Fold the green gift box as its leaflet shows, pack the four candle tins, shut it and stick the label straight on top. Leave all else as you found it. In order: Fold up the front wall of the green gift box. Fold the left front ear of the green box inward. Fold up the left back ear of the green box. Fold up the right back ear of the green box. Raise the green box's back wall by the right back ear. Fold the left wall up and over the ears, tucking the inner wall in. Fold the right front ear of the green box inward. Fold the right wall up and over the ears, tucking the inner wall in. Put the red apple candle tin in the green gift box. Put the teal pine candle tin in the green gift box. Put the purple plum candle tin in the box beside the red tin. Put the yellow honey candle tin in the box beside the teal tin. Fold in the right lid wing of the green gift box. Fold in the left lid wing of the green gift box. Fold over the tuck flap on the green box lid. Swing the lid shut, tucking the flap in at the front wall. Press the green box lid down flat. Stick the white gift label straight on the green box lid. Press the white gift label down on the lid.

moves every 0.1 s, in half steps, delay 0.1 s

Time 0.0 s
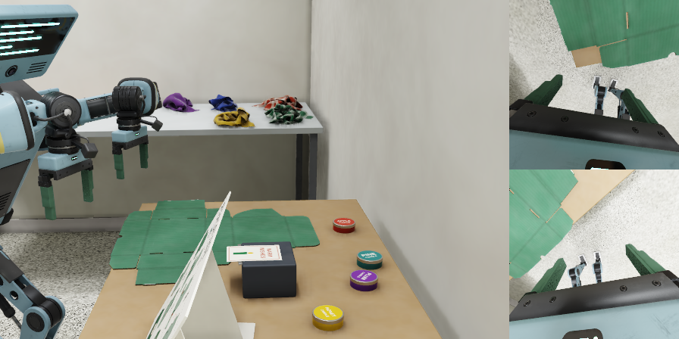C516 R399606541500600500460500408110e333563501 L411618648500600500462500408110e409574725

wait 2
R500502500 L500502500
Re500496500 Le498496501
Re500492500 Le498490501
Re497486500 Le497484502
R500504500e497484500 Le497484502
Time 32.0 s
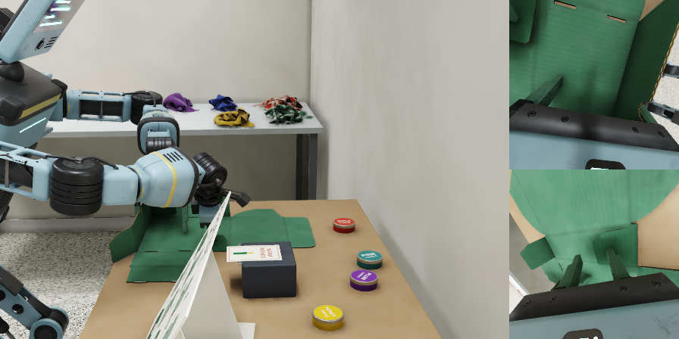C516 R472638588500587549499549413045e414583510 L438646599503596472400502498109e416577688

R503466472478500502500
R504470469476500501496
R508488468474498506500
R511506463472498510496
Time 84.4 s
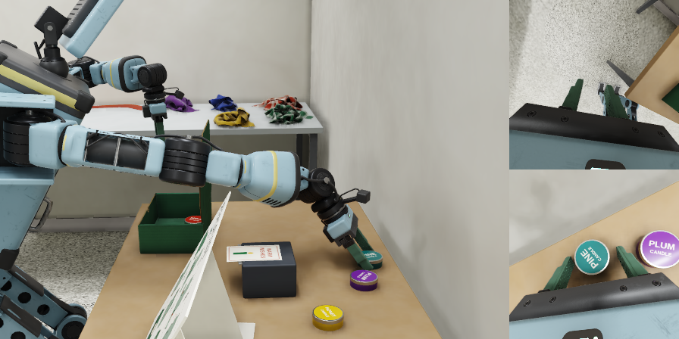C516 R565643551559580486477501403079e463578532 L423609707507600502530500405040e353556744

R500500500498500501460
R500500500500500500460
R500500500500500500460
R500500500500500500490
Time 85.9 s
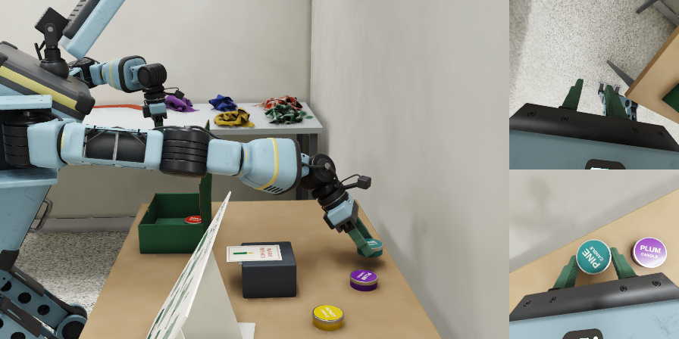C516 R565635551558580486477500403057e463572530 L423609707507600502530500405040e353557744

R464484480499498508500
R432470462496494518500
R413460452497494522500e473444404
R406458449496494524500
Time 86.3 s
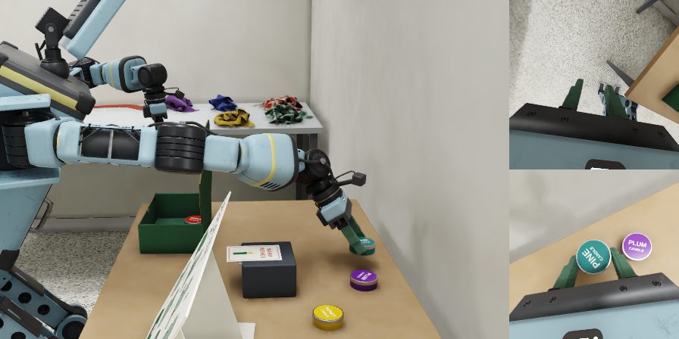C516 R558632547554583486479497402057e461567520 L423609707507600502530500405040e353557744

R405456451496494524500
R403458452496494527500
R400458457496494527500
R396460465497494525500e456476438
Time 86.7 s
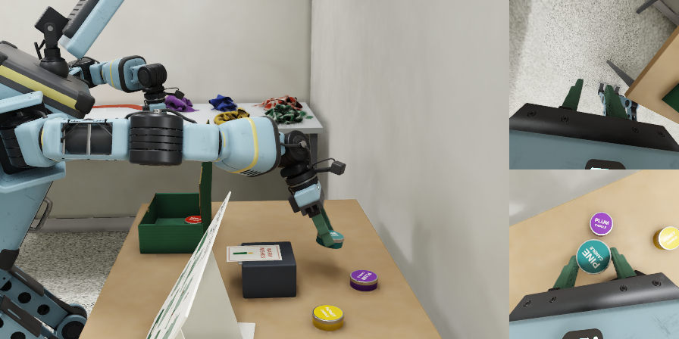C516 R540624538542590485484492402057e453559501 L423609707507600502530500405040e352556744

R392462476497494525500e456478445
R389464486497494525500e459488451
R389466496497494522500e462490459
R388470504497494522500
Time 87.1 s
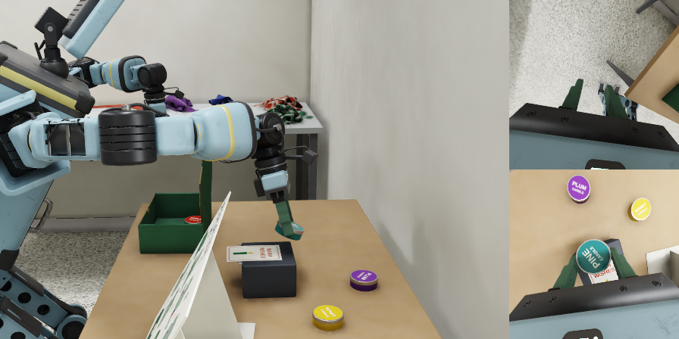C516 R514614530524596484491486401057e443555488 L423609707507600502530500405040e352556744

R386472514497494522500
R387474521499494521500
R389476527498494520500
R391478533499494518500e486492488
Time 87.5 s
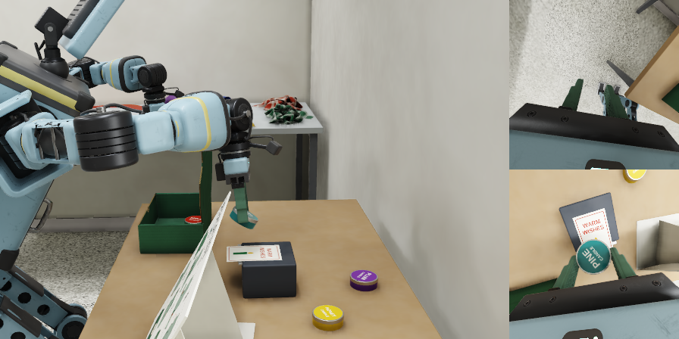C516 R490608533510598484498484401057e436554481 L423609707507600502530500405040e352556744

R391478536499494518500e491488495
R391478536499494518500e496486501
R399482547498498514500
R410486561496504508500
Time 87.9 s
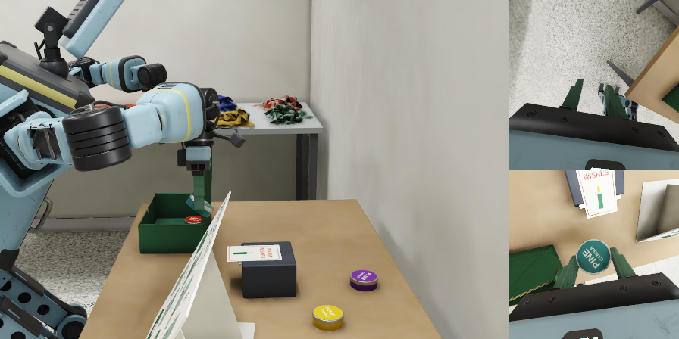C516 R466604540498598483504483402057e434552479 L423609707507600502530500405040e353556744

R434494581493510498500
R460502598491516489500e564448590
R475506607489518483500e568440615
R479506609489518480500
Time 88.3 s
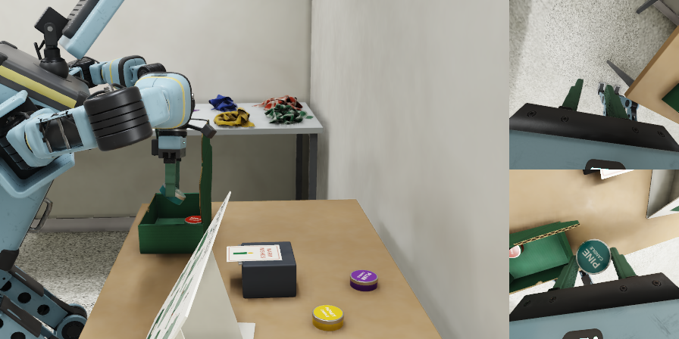C516 R452602556498597478497478403057e443544492 L423609706507600502530500405040e353556744

R483512608493518478500
R488516604496518475500
R508530581505512471500
R527544550514504469500e513502546
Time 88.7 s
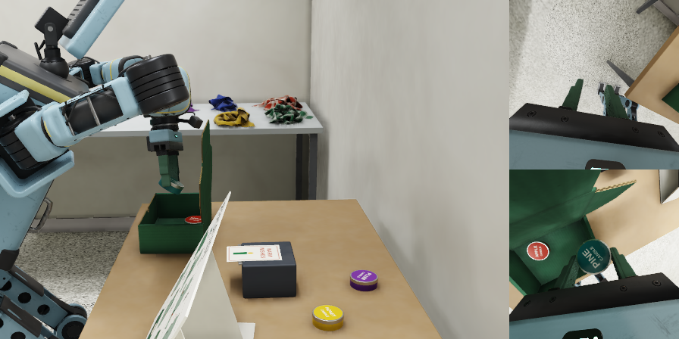C516 R448605579511595470480473406057e455535521 L423609707507600502530500405040e353556744

R541552526521498468500e507512509
R544554514522494470500
R539568510520494474500
R531584506514494479500
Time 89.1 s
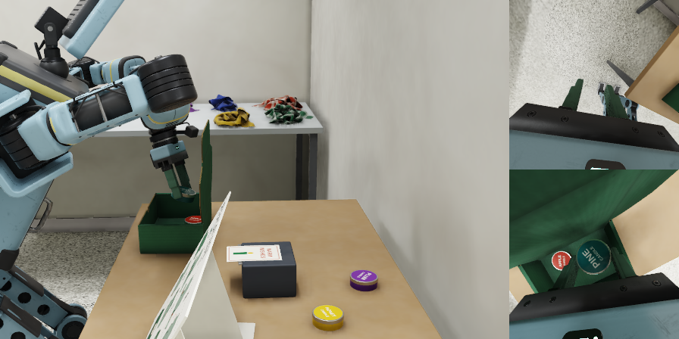C516 R456616587533593482475490404057e457538527 L423609706507600502530500405040e353556744

R518594504508496488500e520558515
R506596501503498495508e519558521
R500580500502500499500e515548519
R499556498500500500512
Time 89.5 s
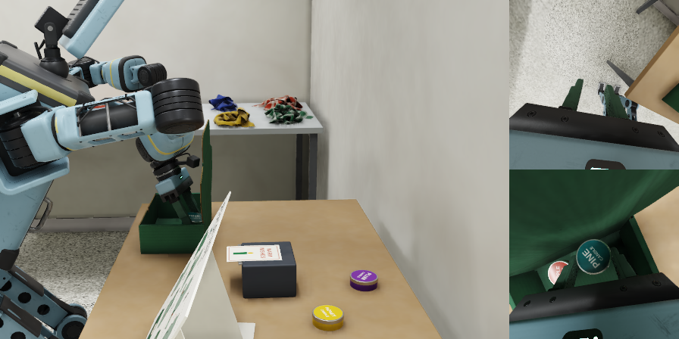C516 R460635588543590490477500403058e461550529 L423609707507600502530500405040e353556744

R500528500
hold
R500500500
hold
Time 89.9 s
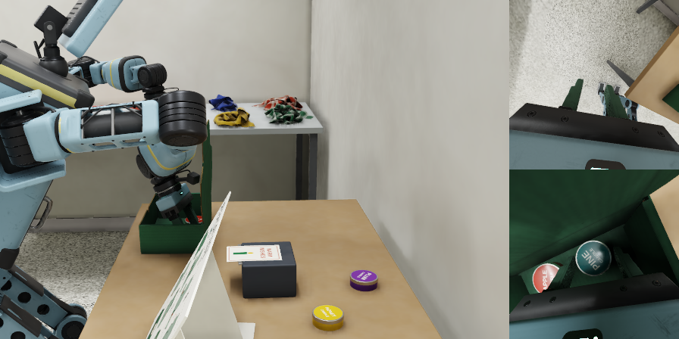C516 R460643588543590490477500403070e463555532 L423609707507600502530500405040e352556744

hold
R500454500
R500412500500500503505
R490408500494502512500e482436481
R479422499487504523506e483444495
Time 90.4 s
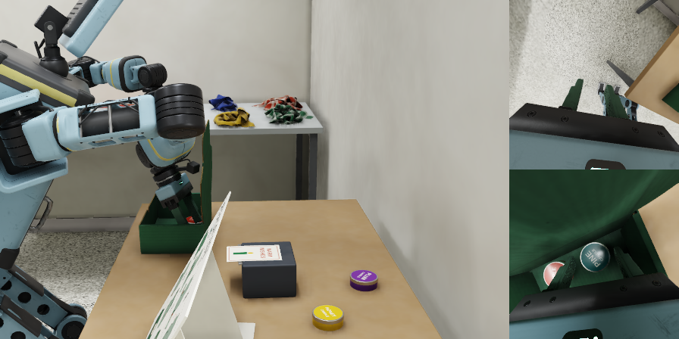C516 R460636588543590490477500403071e461550528 L423609707507600502530500405040e353556744

R473430498484504531500e486458498
R474434493485504532503e488470492
R472434471491504533500e483476462
R473432447496502534500e474482429
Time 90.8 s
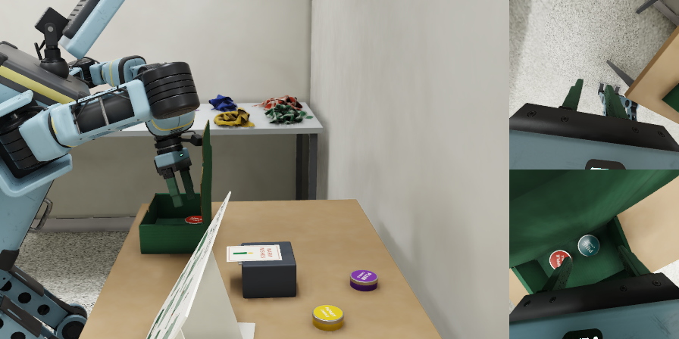C516 R455617587523595479476485404084e458540527 L423609707507600502530500405040e353556744

R477436429502500529500e466494402
R481442418507500525500e456506387
R486446412509500524500e448516386
R490452411509498521500e441522394
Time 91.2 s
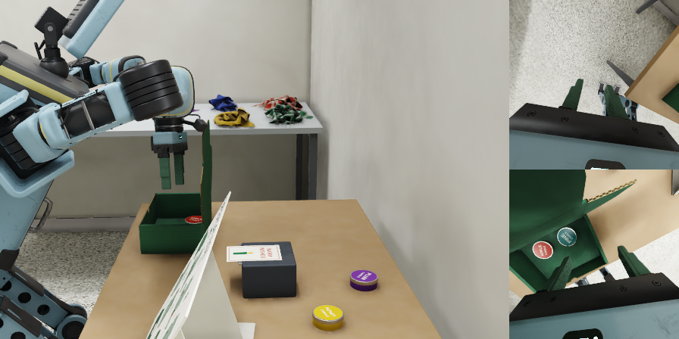C516 R450603573501598481479481404084e450538507 L423609707507600502530500405040e352556744

R503468408507496512500
R521484404504494505500
R541502406502494496500
R558516416501496489500
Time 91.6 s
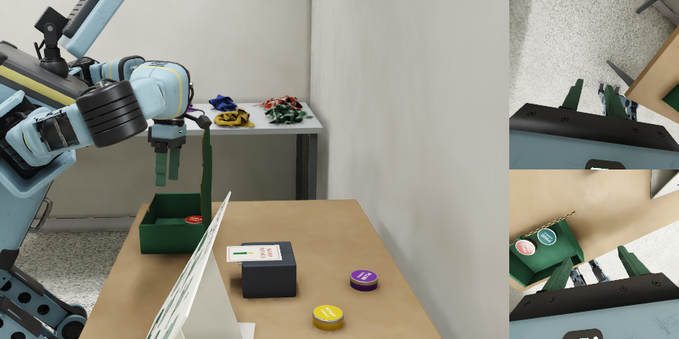C516 R450596553492599487484486402084e437545485 L423609707507600502530500405040e352556744

R575524430500502487500
R590524446498508488500
R600524462498512491500e505502503
R604524471498516491500
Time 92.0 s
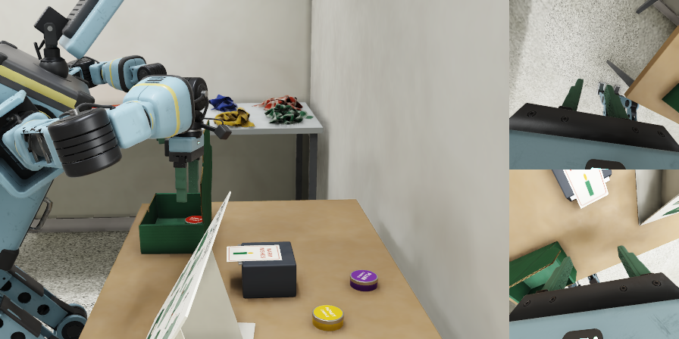C516 R465599538499599489482489402084e430554476 L423609706507600502530500405040e352556744

R606522479498520491500
R606524485498520491500
R608524488500520490500
R608524488498520488500
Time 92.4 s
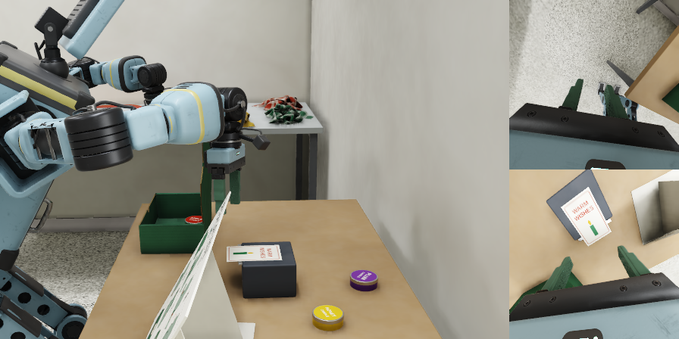C516 R488604533502599488469490405084e435553481 L423609707507600502530500405040e353556744

R608526488496520488500e543492548
R608530488496518488500e545494554
R607532489496516485500e542502553
R607536489494516482500
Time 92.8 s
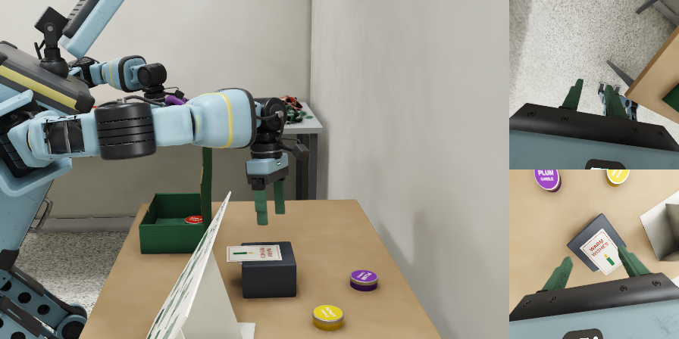C516 R508608530507599487457491410084e444552491 L423609707507600502530500405040e353556744

R607540489493514478500
R605544491490512475500
R602548490488510472500
R602552493486508470500e532532566
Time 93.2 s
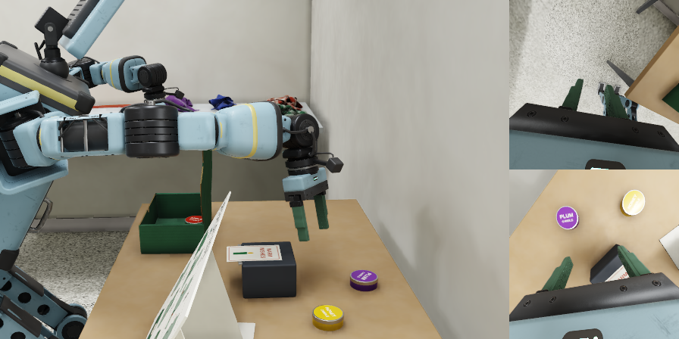C516 R533617527519596481445494417084e453556503 L423609707507600502530500405040e353556744

R602556493485506468500e531538575
R595550494485506468500
R559532497491504479500
hold
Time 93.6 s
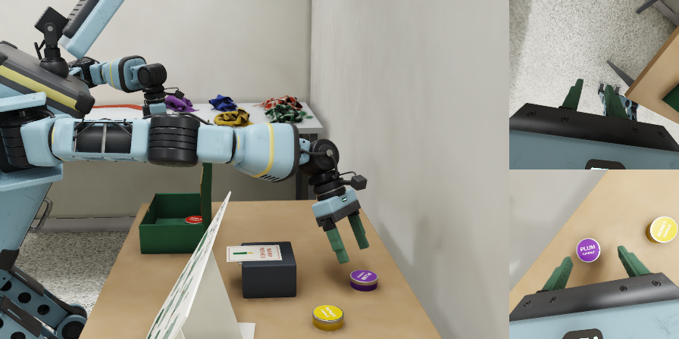C516 R554628525537588470440499420084e461564519 L423609707507600502530500405040e353556744

hold
R500502503
hold
hold
